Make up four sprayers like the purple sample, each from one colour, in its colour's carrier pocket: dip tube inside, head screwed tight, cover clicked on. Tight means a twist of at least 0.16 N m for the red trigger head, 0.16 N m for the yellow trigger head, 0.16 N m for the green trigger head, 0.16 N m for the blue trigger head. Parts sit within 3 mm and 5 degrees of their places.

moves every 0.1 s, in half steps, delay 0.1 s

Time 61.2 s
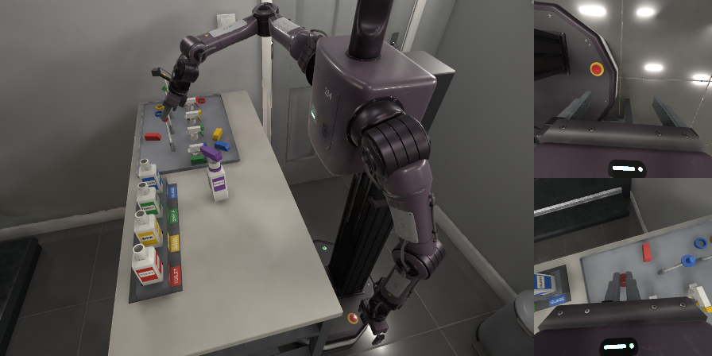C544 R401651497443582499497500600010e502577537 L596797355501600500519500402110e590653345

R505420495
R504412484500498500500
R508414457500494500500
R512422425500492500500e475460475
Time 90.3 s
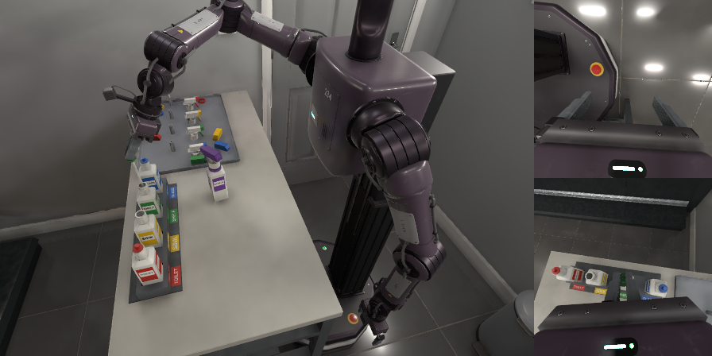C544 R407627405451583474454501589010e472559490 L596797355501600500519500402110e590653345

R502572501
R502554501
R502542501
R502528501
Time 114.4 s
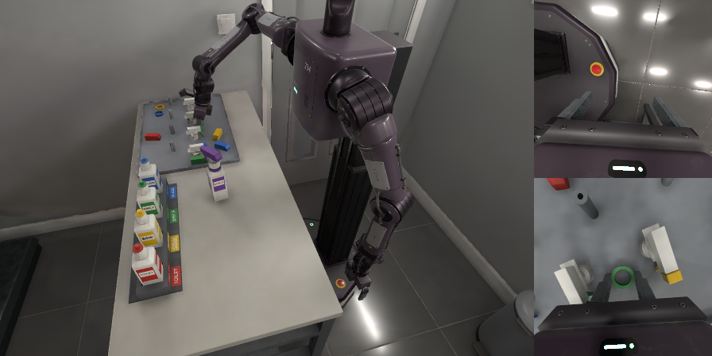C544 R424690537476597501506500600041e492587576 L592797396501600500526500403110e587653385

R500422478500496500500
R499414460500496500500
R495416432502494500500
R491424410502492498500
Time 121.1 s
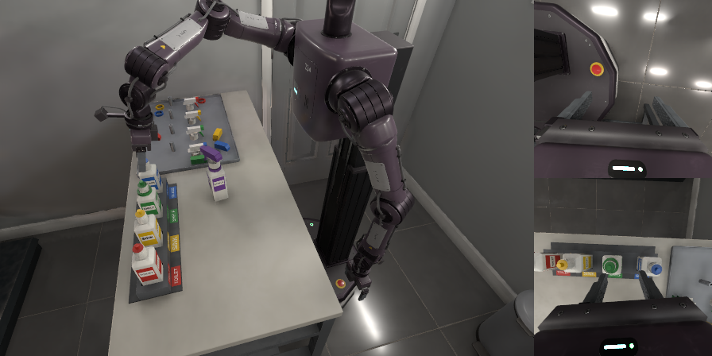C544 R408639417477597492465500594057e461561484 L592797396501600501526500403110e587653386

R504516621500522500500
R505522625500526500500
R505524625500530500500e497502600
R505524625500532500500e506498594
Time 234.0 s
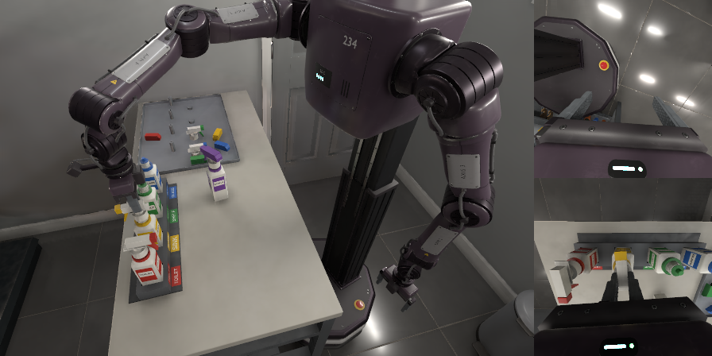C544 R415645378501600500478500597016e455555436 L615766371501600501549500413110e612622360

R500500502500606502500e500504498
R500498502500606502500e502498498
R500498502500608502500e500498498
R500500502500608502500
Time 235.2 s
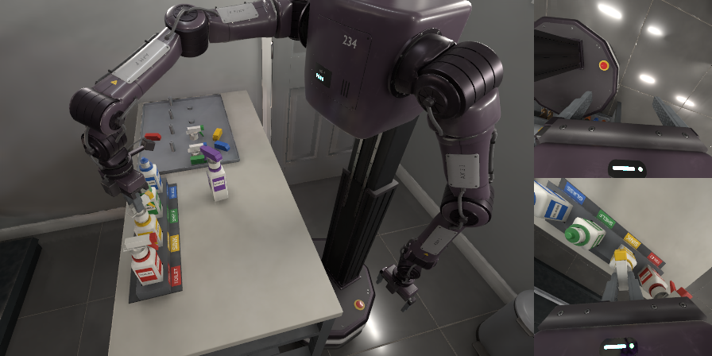C544 R415646378500600500577500437016e455555436 L615766371501600501549500413110e612622360

R500500504500600500500
R502500502500588502536
R502498502500566502500
R502498504500544500500e502502496
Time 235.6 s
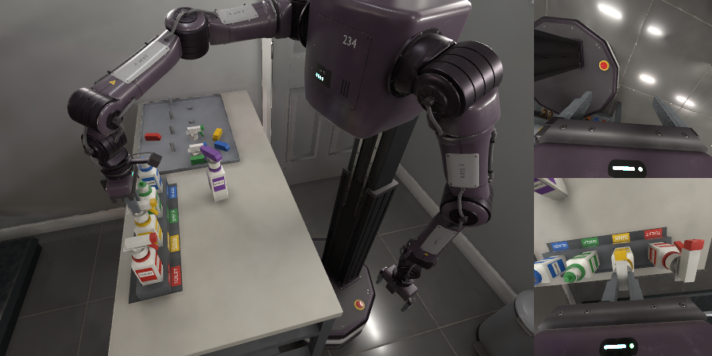C544 R415646378500600500513500401016e455557436 L614766371501600501549500413110e612622360

R502500502500522500500
hold
hold
hold
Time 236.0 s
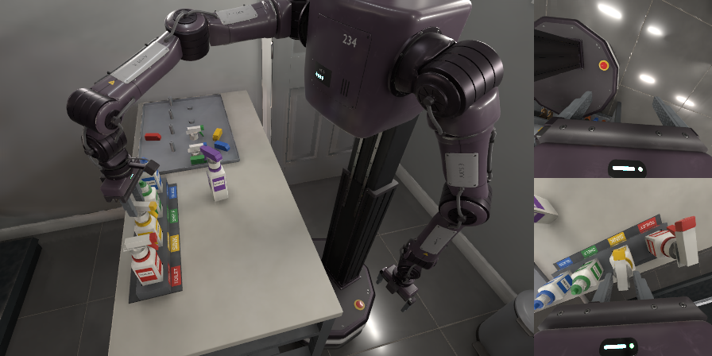C544 R415646378500600500492500400051e455557436 L614766371501600501549500413110e611622360

hold
R502498504
hold
hold
R502498502
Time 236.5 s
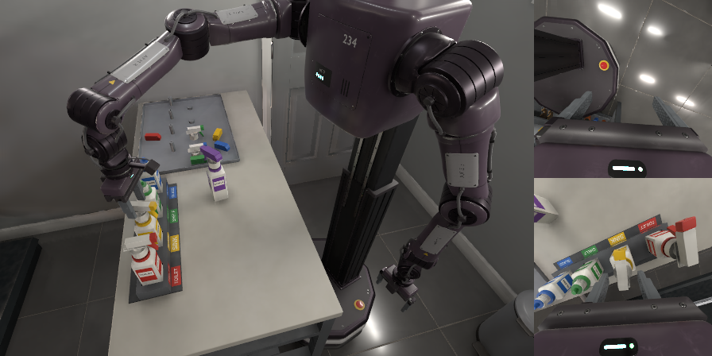C544 R415646378500600500492500400052e455557436 L614766371501600501549500413110e611622360

R502496502500496500500
R502482502500478500500
R502470502500452500500
R502468502498422500500e500462502
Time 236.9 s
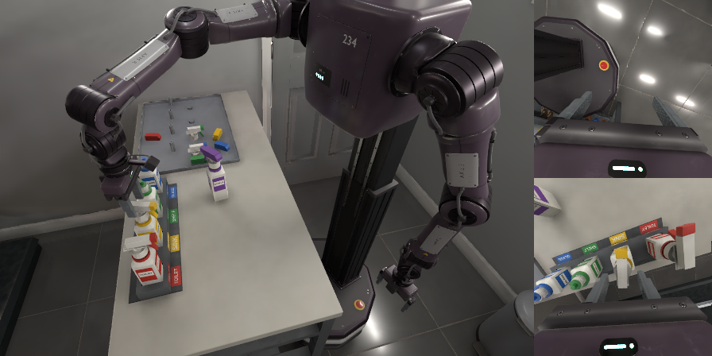C544 R415643378500600501505501400052e455556436 L614766371501600501549500413110e612622360

R504476504500400500500e502456498
R504486504500392500500e504468494
R502494502500388500500
R500498502500388500500
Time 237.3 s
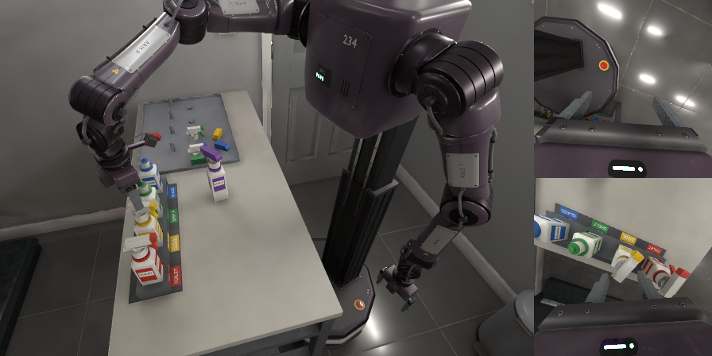C544 R415639378500600500573500432052e455548437 L615766371501600501549500413110e612622360

R502500502500390500500
R502498502500390500500
R502498502500388500500e502496496
R502498502500388500500e500506498
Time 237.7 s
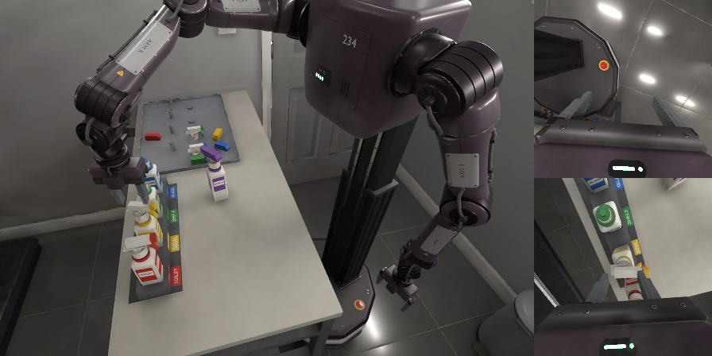C544 R415639378500600500599500511052e456543436 L614766371501600501549500413110e612622360

R502500504500388500500e500506498
R502498502500388500500e502500494
R502498502500388500500e502500494
R502498502500388500500e500504498
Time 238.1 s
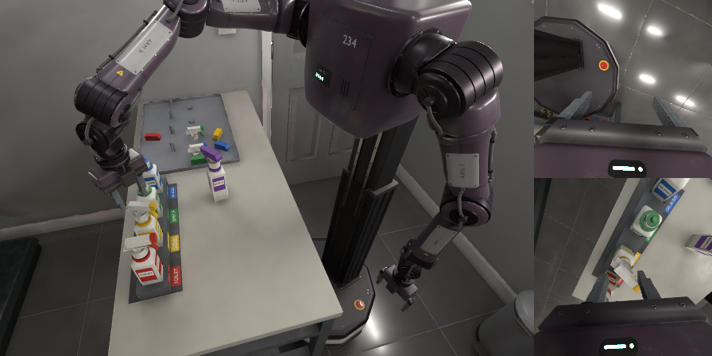C544 R415639378500600500556500583052e456544436 L614766371501600501549500413110e612622360

R502500504500390500500e500506498
R502500504500390500500e500504498
R502498502500388500500e502500494
R502498502500388500500e502500494
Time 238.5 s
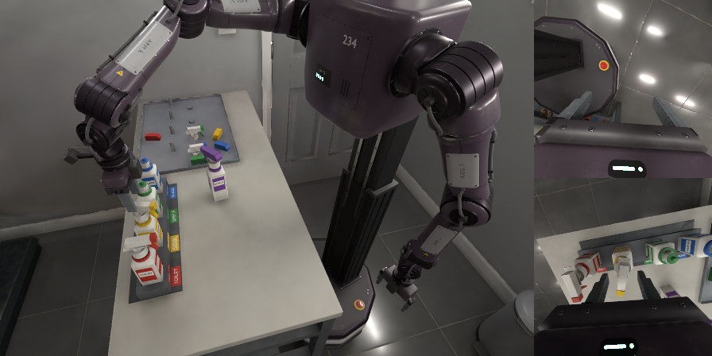C544 R415639378500600501474499597052e456544436 L614766371501600501549500413110e612622360

R502498502500388500500e500504498
R502498502500390500500e500506498
R502500502500390498500e500506498
R502498502500388498500e500504498
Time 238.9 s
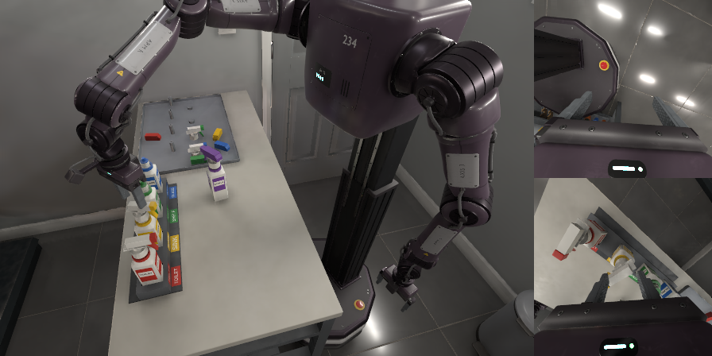C544 R415640378500600501406500534052e456544436 L614766371501600501549500413110e612622360

R502498502500388500500e500500500
R502498502500388500500e502498496
R500498504500390500500e502500494
R502504502500398500500
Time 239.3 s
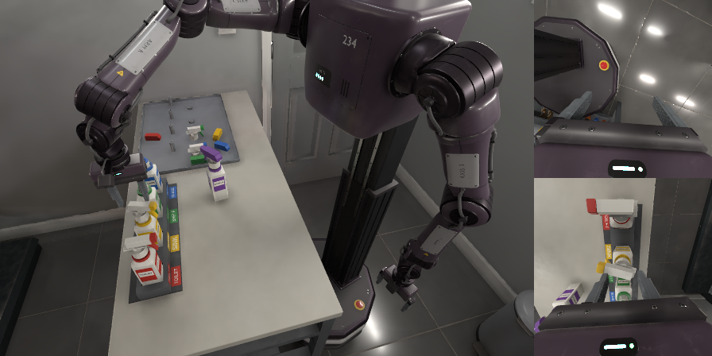C544 R415639378500600500409500460052e456544436 L614766371501600501549500413110e612622360

R502512502500410500500
R502520502500426500500
R502524504500442498460
R502522504500462498460
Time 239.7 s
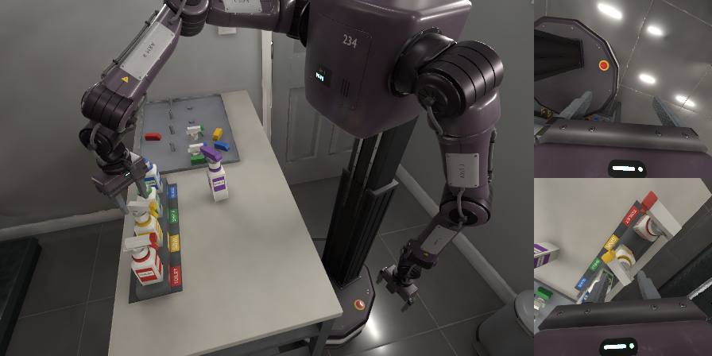C544 R415643378500600501451500413052e457542434 L614766371501600501549500413110e612622360

R500514502498478500460
R502506502
R502502504500498500460
R502500504500500500470
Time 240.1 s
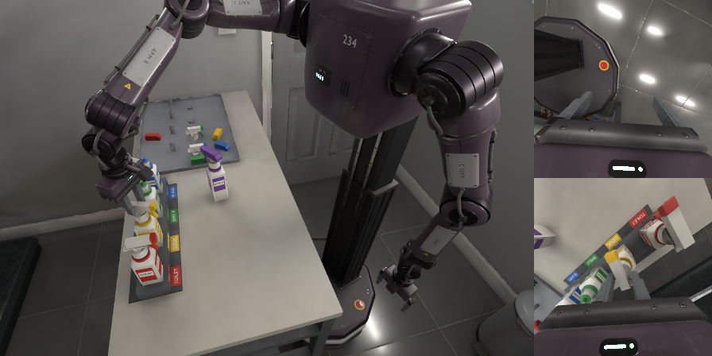C544 R415646378500600500465500406024e457543434 L614766371501600501549500413110e612622360

hold
R502498502
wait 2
R502498502500522500500
R502498502500548502500
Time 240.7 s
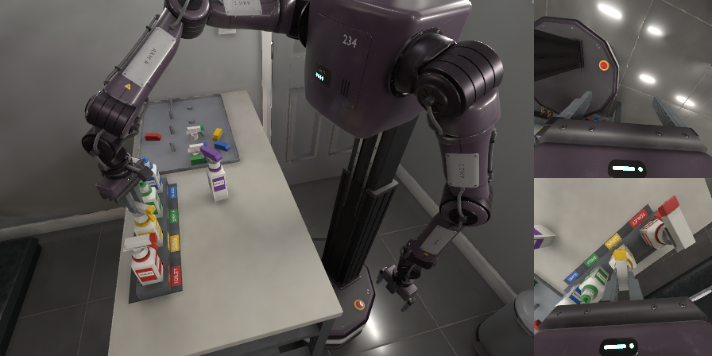C544 R415646378500600500463500407016e457544433 L614766371501600501549500413110e612622360

R502500502500568502500
R502500502500586500500
R500500502500598500500
R502500502500604500500
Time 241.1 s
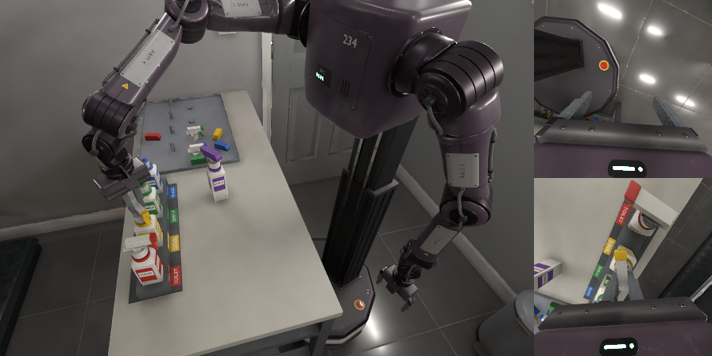C544 R415646378500600501418500443016e456548434 L614766371501600501549500413110e612622360

R502500504498606502500
R502500502498606502500
R500500502500606500500
R500500502500608500500
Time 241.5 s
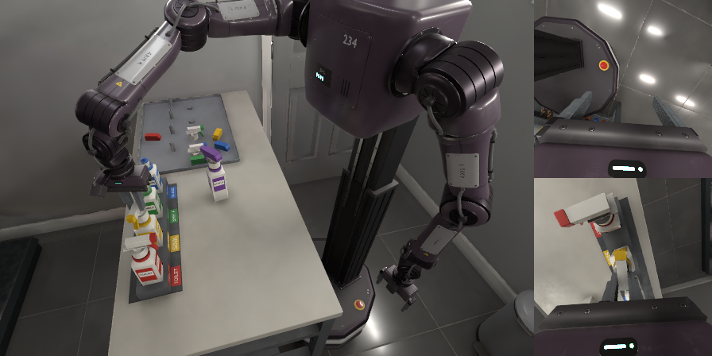C544 R415646378500600500401500511016e455552436 L614766371501600501549500413110e612622360

R502500502500608502500
R502500502500608502500e498506498
R500500502500606502500e502498496
R500500502500606502500e502500496 Le500500498
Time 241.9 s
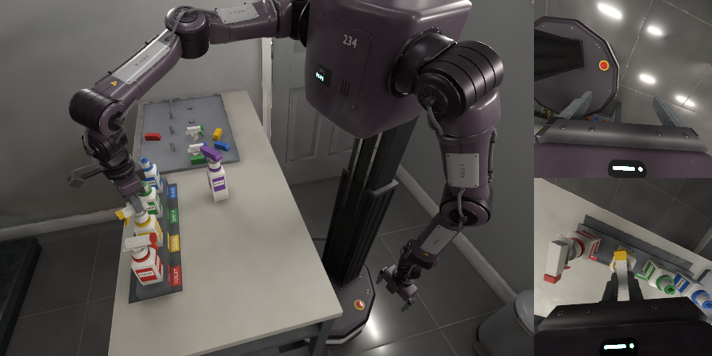C544 R415646378500600501441500581016e455556436 L614766371501600501549500413110e612622360

R500500502500608502500e500502496
R500500502500608502500e500502496
R500500502500606502500e500504496
R500500504500606502500e500500498
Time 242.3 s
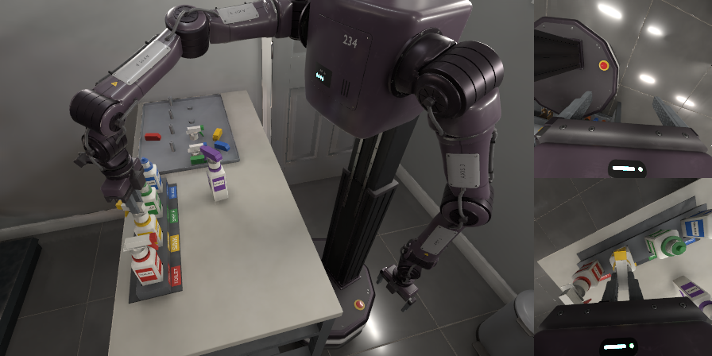C544 R415646378500600501530499596016e455556436 L614766371501600501549500413110e612622360

R500500504500608502500e498500498
R500500502500608502500e502504498
R500498502500608502500e502502498
R500498504500608502500e498498498
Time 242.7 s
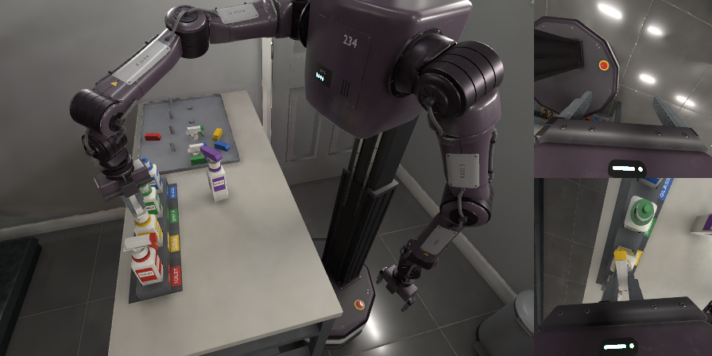C544 R415646378501600500586499552016e455556436 L614766371501600501549500413110e612622360

R500498504500608502500e502500500
R500498504500608502500e500502498
R502500502500608502500e500502496
R502500502500606500500e504502496
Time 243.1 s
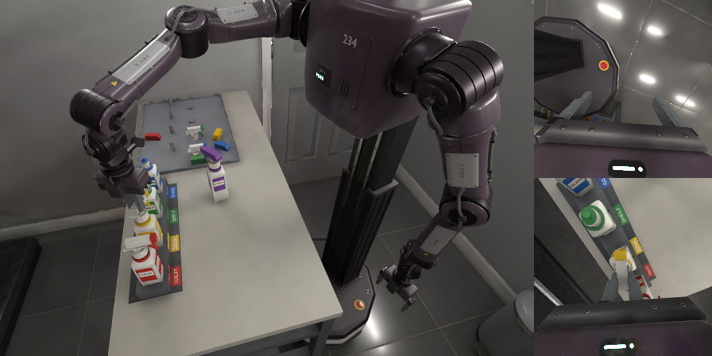C544 R415646378500600500596500472016e455556437 L614766371501600501549500413110e611622360

R502498502500596500500e502502494
R502498502500586500500e500500494
R502500502500574500500
R502500502500560502500
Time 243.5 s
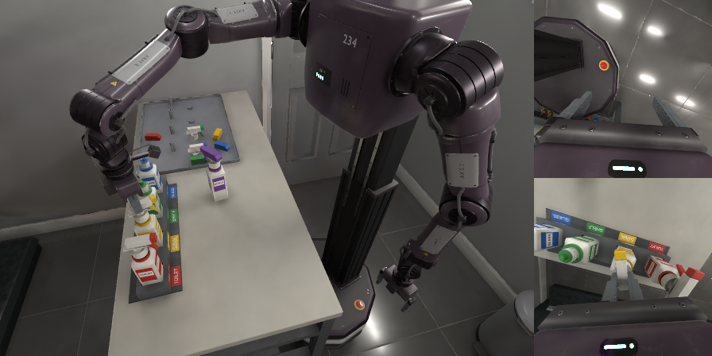C544 R415647378500600500551500414016e455556436 L614766371501600501549500413110e612622360

R502500504500544500500e500504496
R500500504500532500500
hold
R502498502500508500500
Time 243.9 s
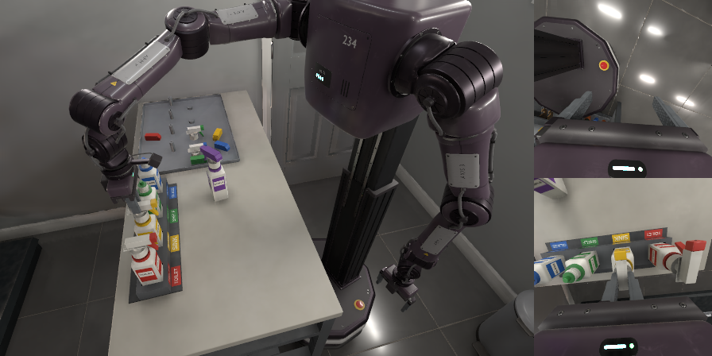C544 R415647378500600500519500402016e455556436 L614766371501600501549500413110e612622360

hold
hold
R502498502500506500520
hold
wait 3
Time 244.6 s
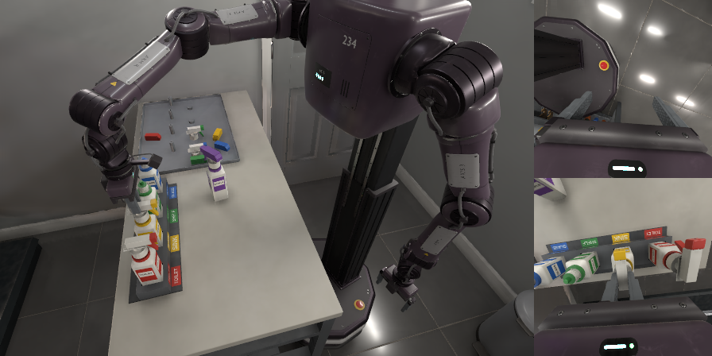C544 R415647378500600500518500402024e455556436 L614766371501600501549500413110e612622360

hold
hold
hold
R502474502
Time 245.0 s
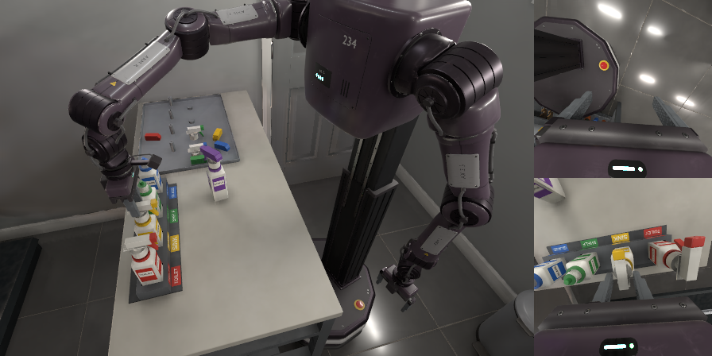C544 R415647378500600500516500401036e455557436 L614766371501600501549500413110e612622360

R502450502e498468502
R502442502e498458504
R504450504e502462500
R504470504e502480498
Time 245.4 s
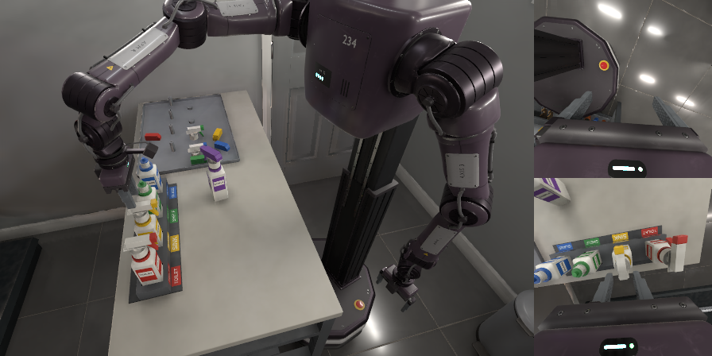C544 R415637378500600500516500401036e454551438 L614766371501600501549500413110e612622360

Re502492496
hold
hold
B500500499
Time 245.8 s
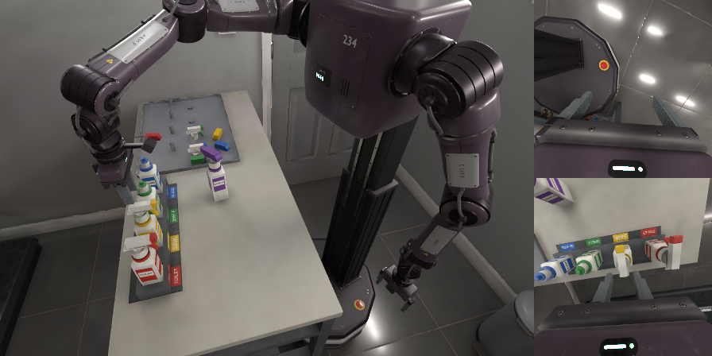C544 R415635378500600500516500401036e455547438 L614766371501600501549500413110e612622360

B500500489
B499500473
B499501456
B499501445
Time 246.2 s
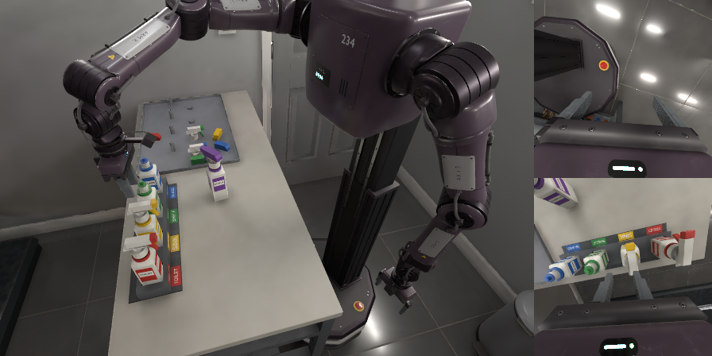C544 R412635390500600500508500400036e456547446 L610766367501600501542500409110e607622357

B499501443
B499501449
B499501460
B499500478
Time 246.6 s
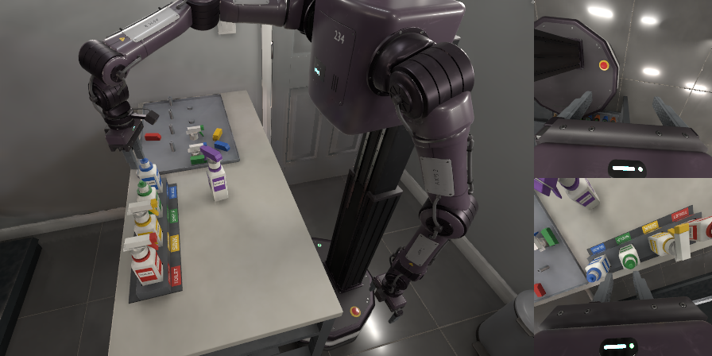C544 R409635415500600500493500400036e461547463 L601766362501600501528500404110e596622351

hold
hold
hold
hold
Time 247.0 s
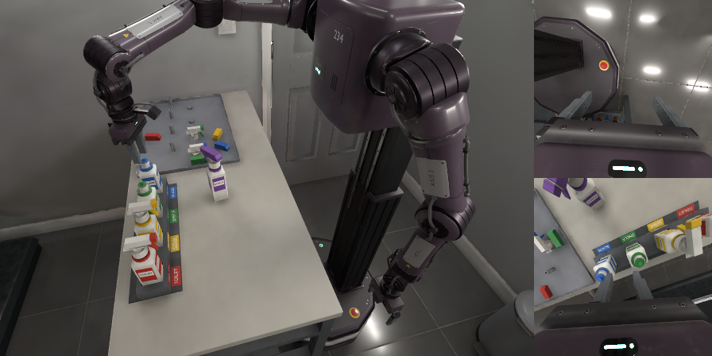C544 R409635416500600500492500400036e462547465 L601766361501600501527500404110e596622351

hold
hold
R504506526500498500506
R507514554
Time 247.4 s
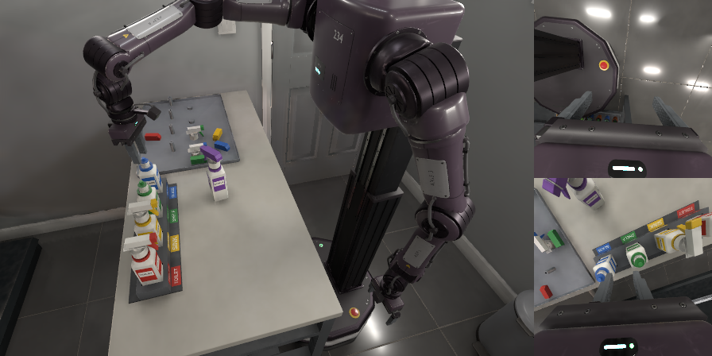C544 R409635416500600500492500400036e462547464 L601766361501600501527500404110e596622351

R509524582498496500500
R510530602498494500500
R512534613500494500500
R513534615500492500500e513506591
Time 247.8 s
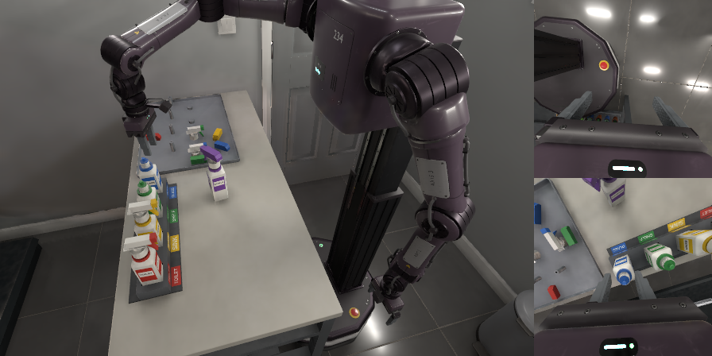C544 R411642439500600500496500400042e462549487 L601766361501600501527500404110e596622351

R513534615500488500500e519502582 Le500500498
R512536613500488500500e522504575
R514534611500488500500
R512532612500486500500
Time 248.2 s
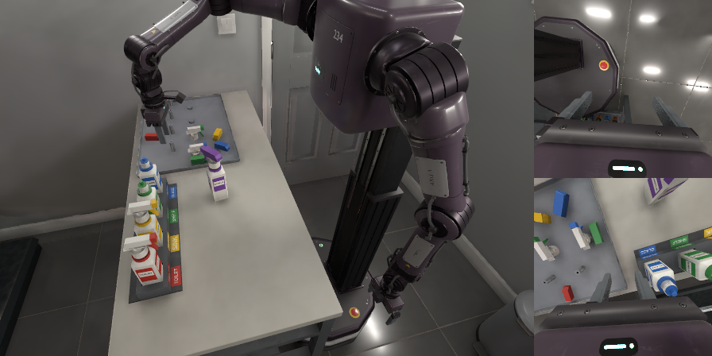C544 R414649461500600500504500400042e466550501 L601766361501600501527500404110e596622351

R512536613500486500500
R512536613500486500500
R512536613500486500500e528506550
R512534612500488502500e532514545
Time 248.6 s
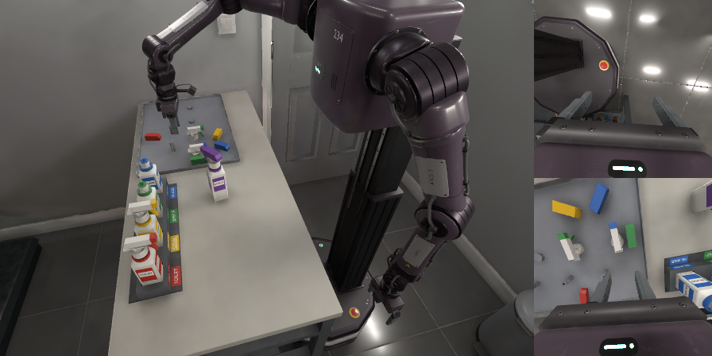C544 R417659490500600499516499401042e475552518 L601766361501600500527500404110e595622351

R512534610500492502500e531522542
R513536607502492500500
R511538593502494500500e517528519
R508540574500496500500
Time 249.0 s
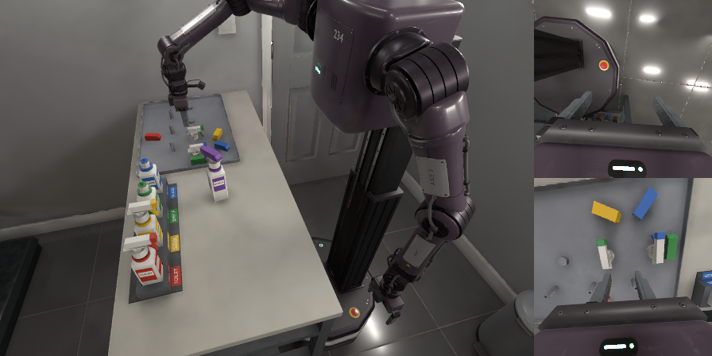C544 R419666511500600500522500403042e480556525 L601766361501600500527500404110e596622351

R507538545
R503532520
R503520506
hold
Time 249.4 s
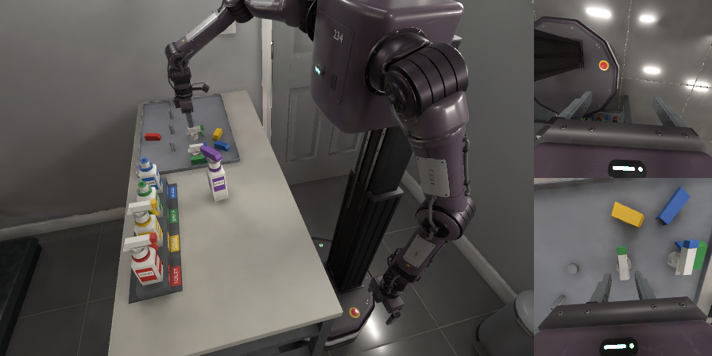C544 R420674520501600499523499403042e481561525 L601766361501600500527500404110e596622351

hold
hold
hold
hold
R501496496
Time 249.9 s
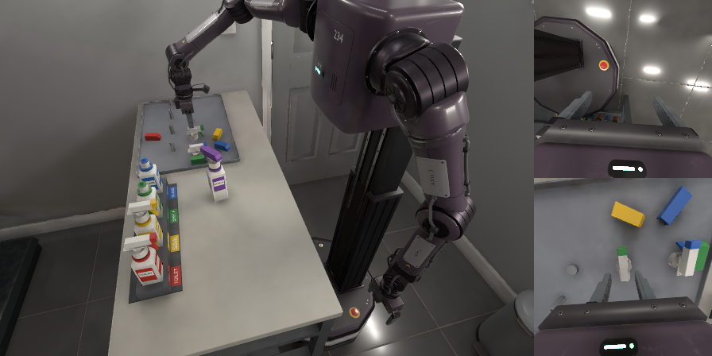C544 R420675520500600500523499403042e481562525 L601766361501600500527500404110e596622351

R503496493
hold
hold
hold
R502512500
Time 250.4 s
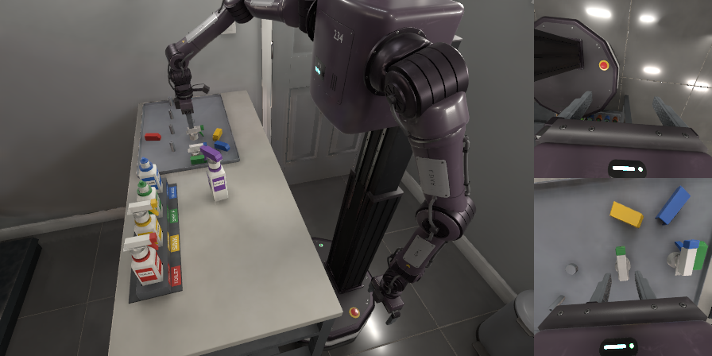C544 R420674519500600500523499403042e481562525 L601766361501600501527500404110e596622351

R502526500500498502500
R502532498
R502528500502500500460
R504520497502500500460
